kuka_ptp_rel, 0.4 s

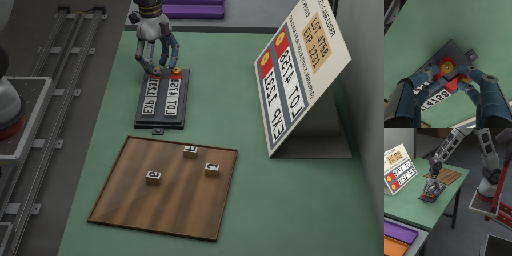R joints -34 23 124 -15 32 -3, 695 227 50, 11 -9 -99, 64 77 1, 35, tips 18 -25 147, 18 26 146, -18 25 146, -18 -25 147. Torso joints 355. Camera 857 -1201 927, -4 80 -60, 100 5 -1

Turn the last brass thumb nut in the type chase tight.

PTP_REL {A1 1.33, A2 -0.88, A3 1.60, A4 7.19, A5 -5.71, A6 -50.66}
GRIP(34.8)
